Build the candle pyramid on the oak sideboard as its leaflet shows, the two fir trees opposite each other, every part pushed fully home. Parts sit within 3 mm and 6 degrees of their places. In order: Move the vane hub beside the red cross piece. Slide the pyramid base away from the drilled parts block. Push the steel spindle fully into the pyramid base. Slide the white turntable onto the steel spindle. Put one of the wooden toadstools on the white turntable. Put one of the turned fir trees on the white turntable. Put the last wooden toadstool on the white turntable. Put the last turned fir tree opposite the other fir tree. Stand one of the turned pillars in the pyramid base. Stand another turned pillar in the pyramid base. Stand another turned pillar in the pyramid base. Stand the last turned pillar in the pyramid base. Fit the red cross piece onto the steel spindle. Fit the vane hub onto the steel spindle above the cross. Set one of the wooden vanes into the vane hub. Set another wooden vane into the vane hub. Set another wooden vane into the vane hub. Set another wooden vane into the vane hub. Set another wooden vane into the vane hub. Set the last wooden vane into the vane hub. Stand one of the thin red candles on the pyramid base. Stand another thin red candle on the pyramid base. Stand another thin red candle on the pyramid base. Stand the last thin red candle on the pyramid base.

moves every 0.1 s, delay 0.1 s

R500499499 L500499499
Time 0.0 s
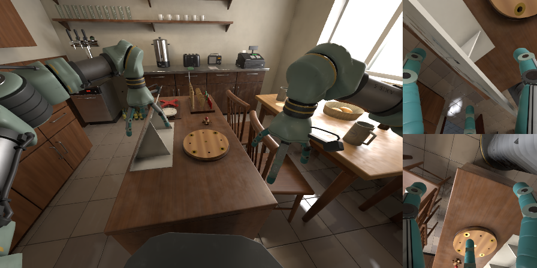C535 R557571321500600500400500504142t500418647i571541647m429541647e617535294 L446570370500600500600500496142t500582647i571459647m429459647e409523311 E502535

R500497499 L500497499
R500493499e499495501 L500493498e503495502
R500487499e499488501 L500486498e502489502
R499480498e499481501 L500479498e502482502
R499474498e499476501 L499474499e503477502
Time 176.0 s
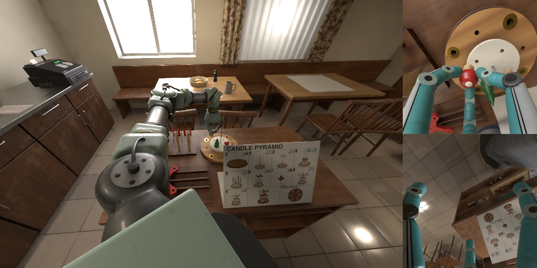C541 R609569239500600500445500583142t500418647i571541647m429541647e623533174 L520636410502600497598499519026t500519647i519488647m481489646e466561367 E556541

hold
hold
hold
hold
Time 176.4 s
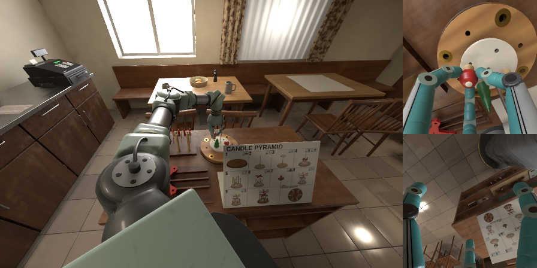C541 R608569239500600500445500583142t500418647i571541647m429541647e623533174 L523639409502600497599499513026t500519647i519488647m481489646e469562367 E556541

L502499497500500501500
L504501497499500501500
L505501497499500501500
hold
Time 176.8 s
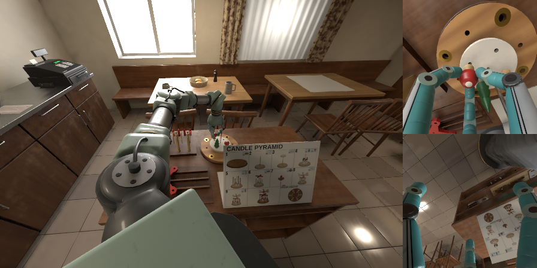C541 R609569239500600500445500583142t500418647i571541647m429541647e623533174 L524640409501600497599499513026t500519647i519488647m481489646e470562367 E556541

L500498498
hold
hold
L500498498501500501500
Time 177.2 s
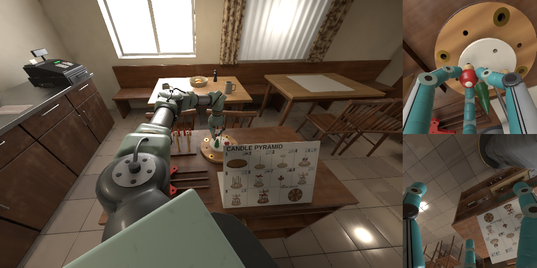C541 R608569239500600500445500583142t500418647i571541647m429541647e623533174 L524640409501600496599500513026t500519647i519488647m481489646e470563367 E556541

L501499498501500502500
L501500498501500502500
L501502498
L500504498
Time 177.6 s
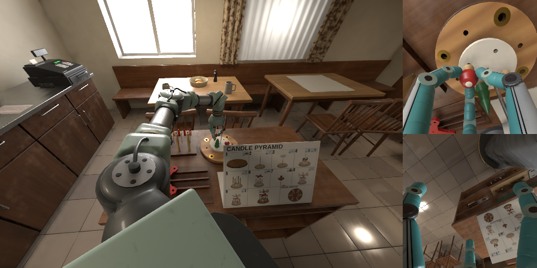C541 R609569239500600500445500583142t500418647i571541647m429541647e623533174 L524640409499600497599501513026t500519647i519488647m481489646e472563367 E556541

L499504498
L499504498
L499503499
hold
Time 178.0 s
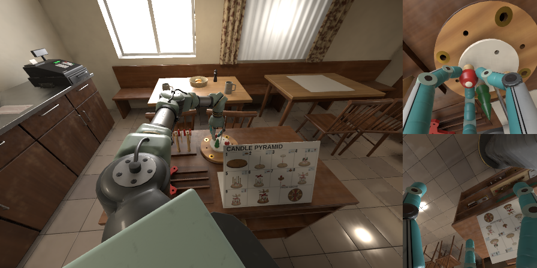C541 R608569239500600500445500583142t500418647i571541647m429541647e623533174 L524642409499600497599502513026t500519647i519488647m481489646e472564367 E556541

hold
hold
L499501498
L499503498
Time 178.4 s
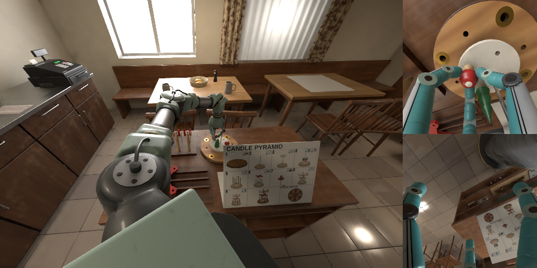C541 R608569239500600500445500583142t500418647i571541647m429541647e623533174 L524643409499600497599502513026t500519647i519488647m481489646e472564367 E556541

L500504498
L500502499t500492496i489506495m511505495
Lt500497499i496502499m504502499
Lt500501500i501500500m499500500
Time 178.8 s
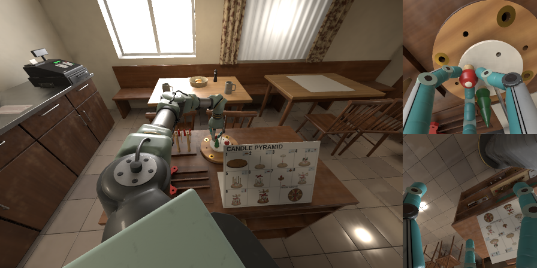C541 R608569239500600500445500583142t500418647i571541647m429541647e623533174 L524645409499600497599502513027t500519646i520488647m481489646e473565367 E556541

L500499498t500502500i502499500m498499500
Lt500504500i502499500m497499500
Lt500504500i503498500m497498500
Lt500508500i505497500m495497500
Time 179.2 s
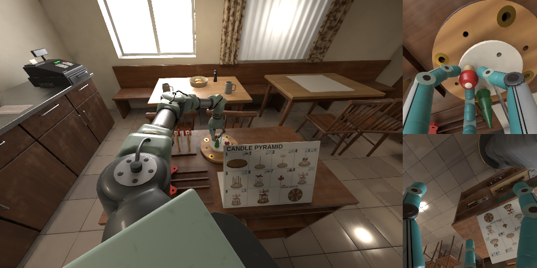C541 R609569239500600500445500583142t500418647i571541647m429541647e623533174 L524645409499600497599502513033t500522647i522487647m479488647e473565367 E556541

Lt500506500i503498499m497498500
R499499498
hold
hold
hold
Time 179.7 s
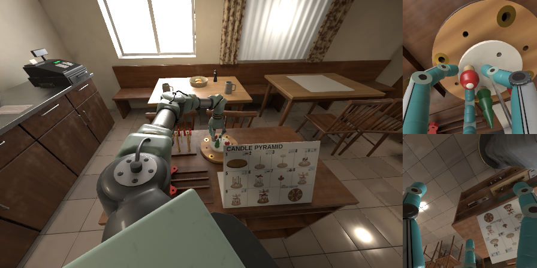C541 R608569239500600500445500583142t500418647i571541647m429541647e623533174 L524645409499600497599502513042t500529647i525485646m475485647e473565367 E556541

L499487499
L496475499500501500500t500496500i497502500m503502500
L483465502501505500500t500497499i497502499m504502499
L466464504501511501500t500493498i493505498m508505497
L450469508501515501500t500499500i499501500m501501500
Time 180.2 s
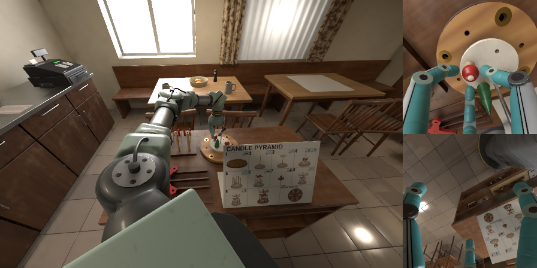C541 R608569239500600500445500583142t500418647i571541647m429541647e623533174 L523639409499600497599502511038t500527647i523486646m477487647e469562367 E556541

L441475511501517501500t500496499i496503499m505503499
L436483514501518501500t500501501i501499501m498499501
L435489516501518501500i501499501m498499501
L435495516501517501500
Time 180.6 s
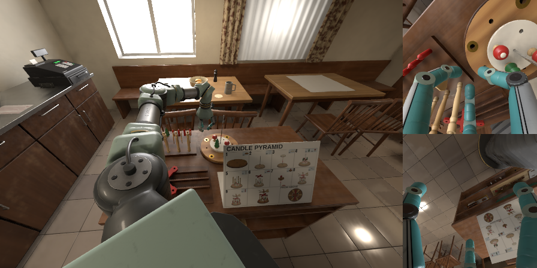C541 R608569239500600500445500583142t500418647i571541647m429541647e623533174 L504629413497600499600502492029t500523646i520489645m481489645e455557366 E556541

L435498516501516501500
L434501516501516501500
L434503516501516501500
L433505515501516502500
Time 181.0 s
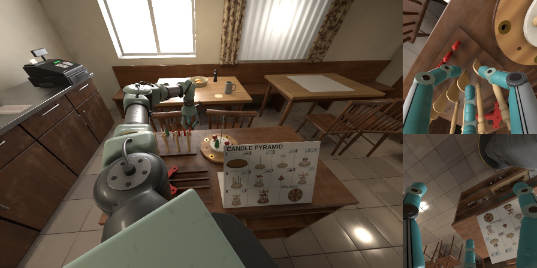C541 R609569239500600500445500583142t500418647i571541647m429541647e623533174 L481629420497600501596503472033t500524646i521488646m479488647e443556362 E556541

L434506513501516502500
L434506511501516502500
L437507509501516501500
L449510506501513501500
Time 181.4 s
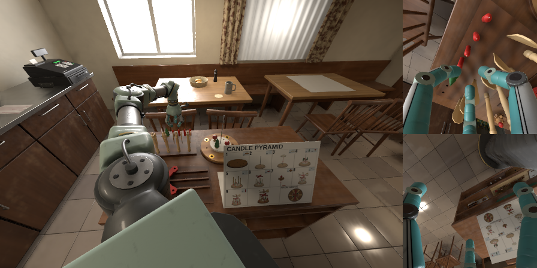C541 R609569239500600500445500583142t500418647i571541647m429541647e624533174 L457632426495600503588505453033t500524646i521488646m479488647e436556359 E556541

L464513503501510501500
L481509501
L492504500
hold
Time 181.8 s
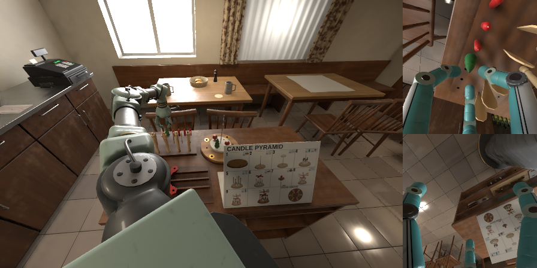C541 R609569239500600500445500583142t500418647i571541647m429541647e624533174 L443636428495600504581506442033t500524646i521488646m479488647e435557358 E556541

hold
hold
L500506498
L501514498
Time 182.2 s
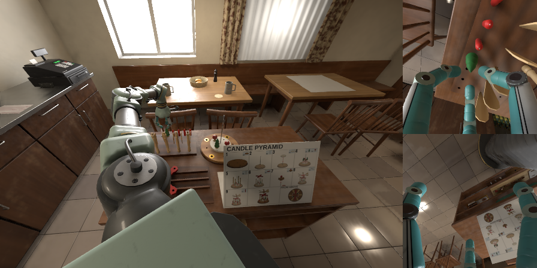C541 R609569239500600500445500583142t500418647i571541647m429541647e623533174 L442636428495600504581507442033t500524646i521488646m479488647e435557358 E556541

L501522498500500501500
L501523498
L500520498
L500515498
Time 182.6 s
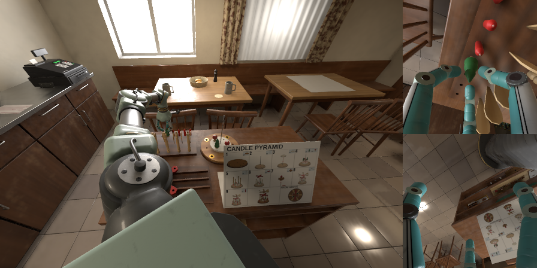C541 R609569239500600500445500583142t500418647i571541647m429541647e624533174 L442644428494600504581507442033t500524646i521488646m479488647e438560359 E556541

hold
L500502498
hold
Lt500496500i497502500m504502500
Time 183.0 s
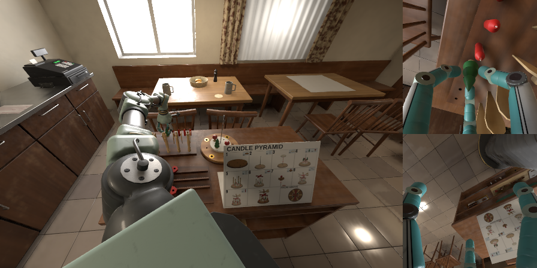C541 R609569239500600500445500583142t500418647i571541647m429541647e624533174 L442648428494600504581507442033t500524646i521488646m479488647e439562360 E556541

Lt500488500i490506500m510506500
Lm510506500
Lt500490500i490506500m510506500
Lt500497499i496502498m505503498
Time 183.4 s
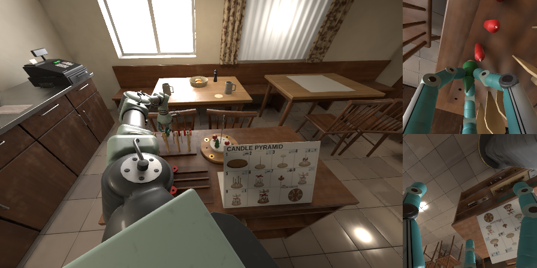C541 R609569239500600500445500583142t500418647i571541647m429541647e623533174 L442648428494600504581507442016t500515647i514492647m486492647e440562360 E556541

Lt500494496i492505494m509505494
Lt500490494i487507491m514507491
Lm513507492
Lm512506493
